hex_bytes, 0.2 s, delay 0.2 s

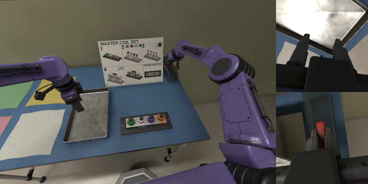R 237 499 709, -8 83 56, 99 0 14, 16. L -274 441 293, 0 100 0, 46 0 -89, 51. Base. Head -12 50. Camera 602, 0 77 64, 100 0 0

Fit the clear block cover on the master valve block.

71580C6A983D7EA7A2EAA800800800800800800756800800800800800
